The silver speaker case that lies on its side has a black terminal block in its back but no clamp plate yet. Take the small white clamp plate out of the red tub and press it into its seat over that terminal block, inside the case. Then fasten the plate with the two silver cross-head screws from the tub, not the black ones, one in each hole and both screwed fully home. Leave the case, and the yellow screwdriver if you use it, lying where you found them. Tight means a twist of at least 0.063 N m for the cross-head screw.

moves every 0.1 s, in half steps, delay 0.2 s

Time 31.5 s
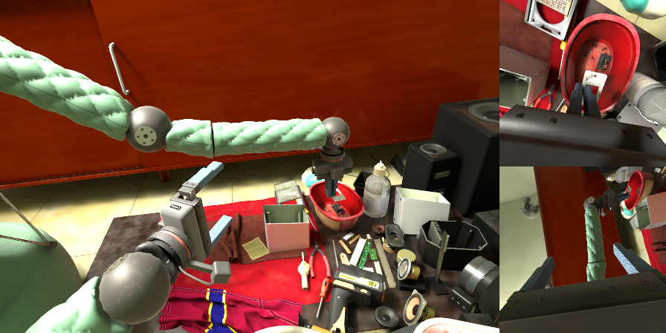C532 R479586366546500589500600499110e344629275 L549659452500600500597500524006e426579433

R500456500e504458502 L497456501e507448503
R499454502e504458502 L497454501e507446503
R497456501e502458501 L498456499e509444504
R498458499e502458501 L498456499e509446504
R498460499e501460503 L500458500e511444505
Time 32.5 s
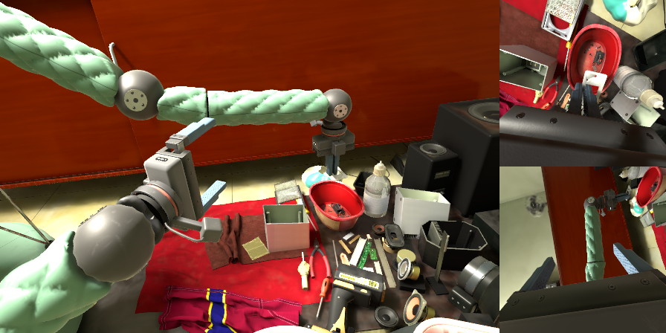C532 R479566365547500589500600499110e343608275 L549640451500600500597500524006e427557433

hold
hold
L489498495
L476500490500502500500
L454506480499504502500
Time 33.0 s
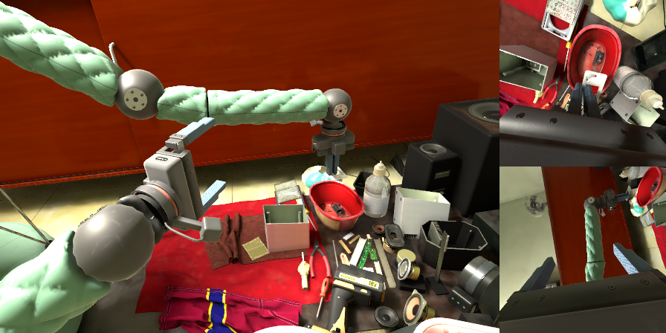C532 R479566365547500589500600499110e343608275 L549640452500600500597500524006e427558433

L436508472500508504500
L419514465499512508500
L410516461500514511500
L406518460499516513500
L407518458497516512500
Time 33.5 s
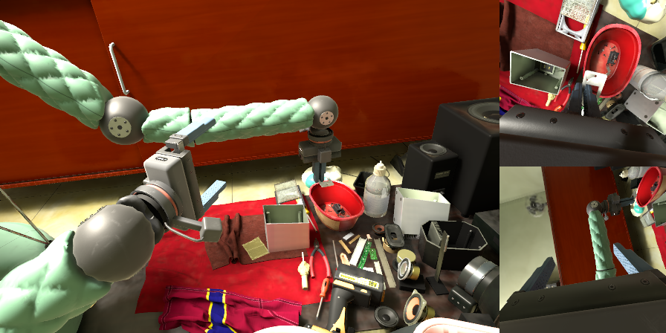C532 R479566365546500589500600500110e343608275 L536643446497600500598503519006e413573428

L416518464498512510500
L421522466499510506500
L443528475
L463532484499502502500
L477526492
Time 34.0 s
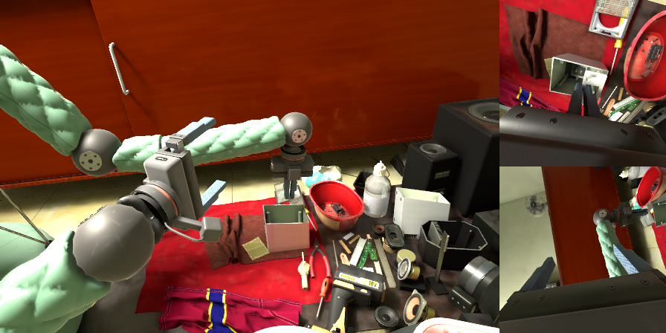C532 R479566365546500589500600500110e343608275 L512648436489599500599511507006e394589421

L488514497
L494506499
L498500499
hold
hold
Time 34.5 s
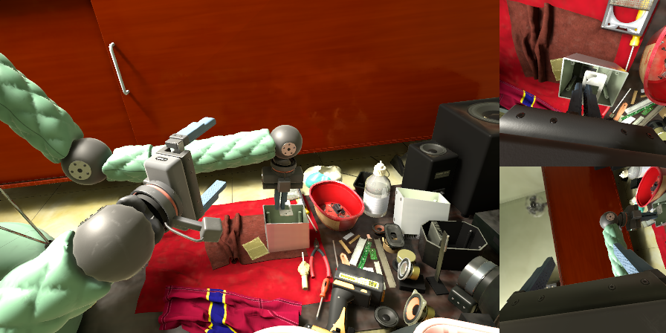C532 R480566365547500589500600500110e343608275 L507654433488599500599512506006e388592419

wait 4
L501498503
hold
hold
hold
L498508499
L496522498
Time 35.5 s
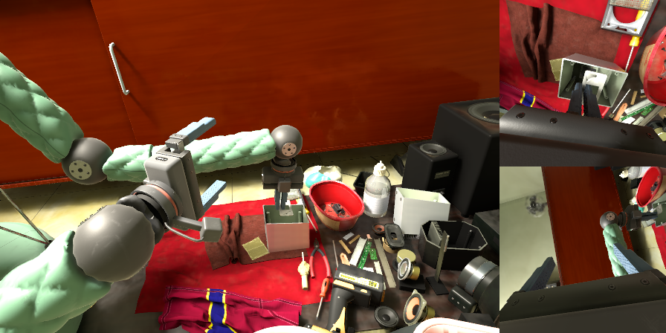C532 R480566365547500589500600500110e343608275 L507655433488599500599512506006e389592419

L494536499
L494544499
L496548500
L496548500
L494548499
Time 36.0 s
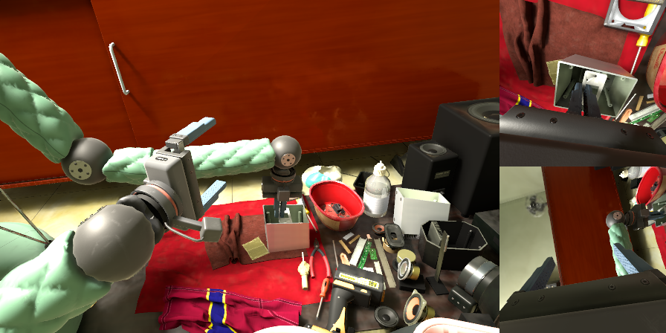C532 R480566365547500589500600500110e343608275 L506663433488599500599512506006e388592420

L494548499
L494544499
L496536498
L498524499498500499500
L498514499
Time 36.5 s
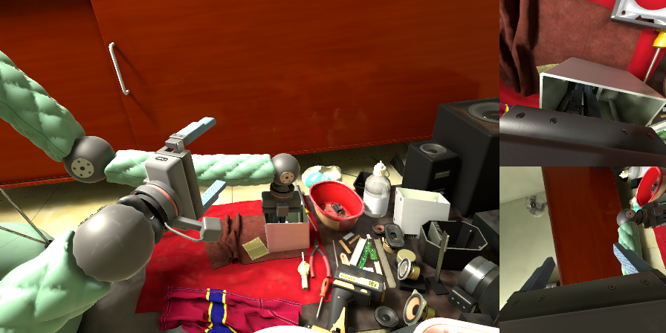C532 R480566365547500589500600500110e343608275 L504677433488599500599512506006e390592420

L500506500
L501504498
L500502500
hold
hold
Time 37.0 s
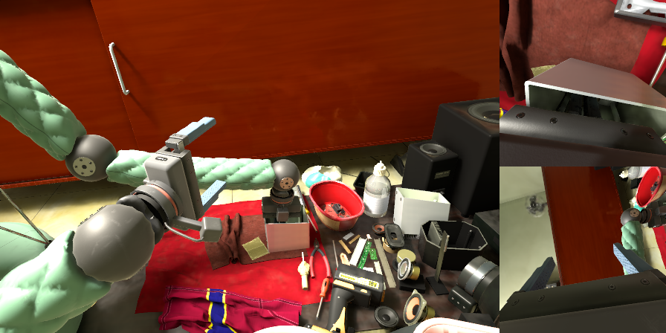C532 R479566365547500589500600500110e343608275 L504681433488599499599512506006e391591421

hold
L500498500
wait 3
L500496500500500500510
L498496499500500500506
hold
hold
L500498500
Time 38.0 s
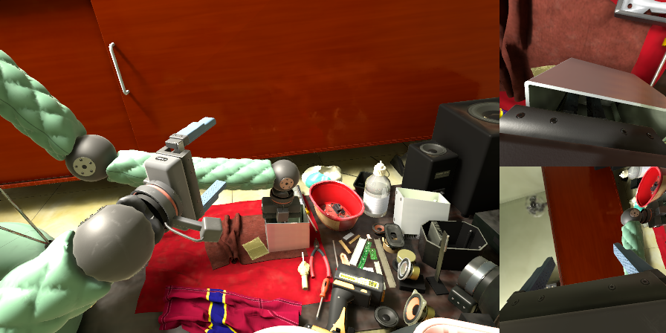C532 R480566365547500589500600500110e343608275 L504681433488599499599512506014e391591421

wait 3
L500494500
L500488500
L502482501
L505482504
L507488509500500500504
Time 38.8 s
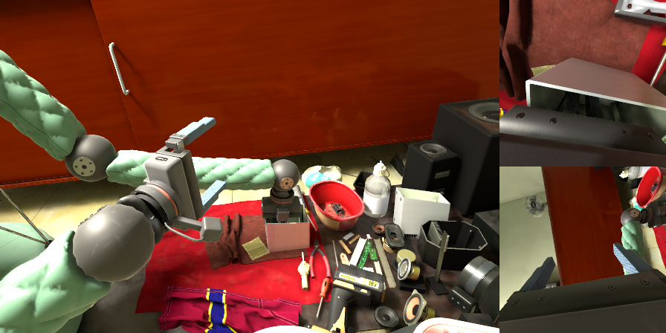C532 R480566365547500589500600500110e343608275 L504680433488599499599512506012e390591421

L510494517
L512496523
L511496520
L506498516
L504498511
